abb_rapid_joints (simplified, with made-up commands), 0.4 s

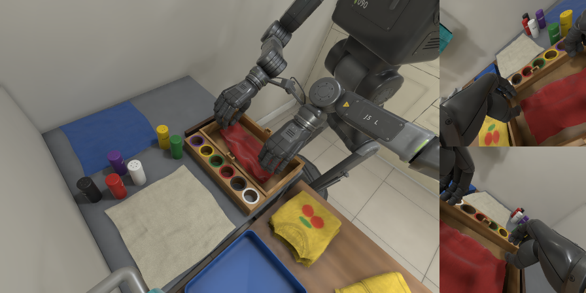R joints 24 14 -56 103 -7 -59 43, 457 44 98, 31 13 -94, 87 37 34, 24, tips 15 27 124, 21 66 125, 4 66 125, -13 67 122, -27 68 109. L joints 49 51 -82 124 18 -86 98, 390 205 99, 1 -3 -100, -93 -37 0, 24, tips 15 -27 124, 21 -66 125, 4 -67 125, -13 -67 121, -27 -68 109. Torso joints 398. Base. Camera 675 500 608, -25 -57 -78, -95 30 8
T_ROB_R: MoveAbsJ [24.2,14.1,-56.0,103.0,-7.4,-58.8,42.8], v10, fine, tool0;
T_ROB_R: g_MoveTo 23.9;
T_ROB_R: Set_thumb [14.8,27.4,124.1];
T_ROB_R: Set_index [21.2,66.0,125.3];
T_ROB_R: Set_middle [3.9,66.5,125.3];
T_ROB_R: Set_ring [-12.6,66.8,121.6];
T_ROB_R: Set_little [-27.4,68.4,109.4];
T_ROB_L: MoveAbsJ [49.0,51.2,-81.7,123.8,18.5,-86.4,98.0], v10, fine, tool0;
T_ROB_L: g_MoveTo 24.3;
T_ROB_L: Set_thumb [15.1,-27.2,124.1];
T_ROB_L: Set_index [20.9,-66.4,125.4];
T_ROB_L: Set_middle [4.2,-66.6,125.2];
T_ROB_L: Set_ring [-12.6,-66.7,121.5];
T_ROB_L: Set_little [-27.0,-68.5,109.4];
Set_torso [397.7];
Set_base [0.0,0.0,0.0];

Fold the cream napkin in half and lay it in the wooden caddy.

T_ROB_R: MoveAbsJ [24.1,14.3,-55.9,103.1,-7.3,-58.6,42.8], v80, fine, tool0;
T_ROB_R: Set_thumb [14.7,27.3,124.0];
T_ROB_R: Set_index [21.2,66.0,125.2];
T_ROB_R: Set_middle [4.0,66.2,125.2];
T_ROB_R: Set_little [-27.3,68.4,109.4];
T_ROB_L: MoveAbsJ [49.0,50.9,-81.7,123.7,18.5,-86.7,98.0], v60, fine, tool0;
T_ROB_L: g_MoveTo 24.4;
T_ROB_L: Set_thumb [15.3,-27.2,124.2];
T_ROB_L: Set_index [21.0,-66.4,124.9];
T_ROB_L: Set_middle [4.1,-66.7,125.0];
T_ROB_L: Set_ring [-12.6,-67.1,121.5];
T_ROB_L: Set_little [-27.1,-68.5,109.4];
Set_base [15.8,-18.1,5.9];
